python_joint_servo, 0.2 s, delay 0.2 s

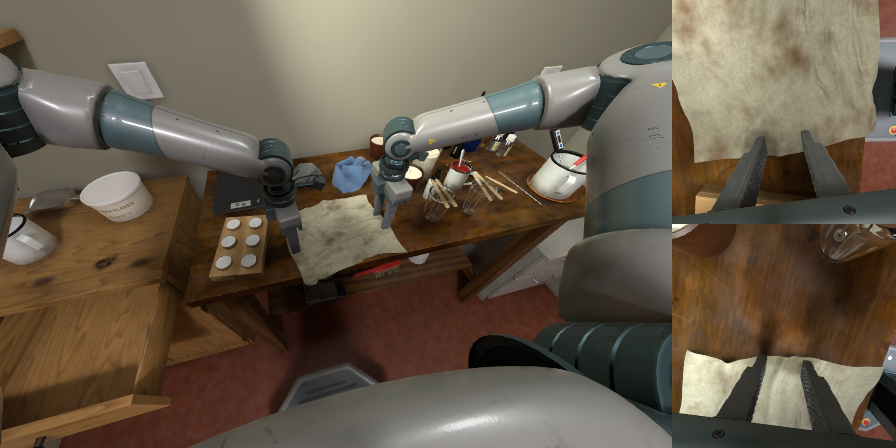R joints 107 48 -121 119 -89 69 -28, 525 -264 160, 0 -1 -100, -100 -9 0, 45. L joints 106 13 -117 111 97 -63 10, 506 6 161, 0 0 -100, -99 -13 0, 45. Torso joints 705. Base. Head -14 50. Camera 129 -20 672, 62 -16 -77, -25 -97 0
right.servo_j([1.871, 0.836, -2.112, 2.072, -1.548, 1.205, -0.482])
right.gripper.move(0.045)
left.servo_j([1.850, 0.232, -2.044, 1.939, 1.692, -1.104, 0.177])
left.gripper.move(0.045)
torso.move(0.705)
base.move(0.000, 0.000, 0.000)
head.move(-0.251, 0.878)

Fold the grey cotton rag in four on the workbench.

right.servo_j([1.867, 0.837, -2.113, 2.069, -1.550, 1.202, -0.485])
right.gripper.move(0.041)
left.servo_j([1.847, 0.231, -2.047, 1.936, 1.690, -1.103, 0.175])
left.gripper.move(0.041)
head.move(-0.251, 0.877)
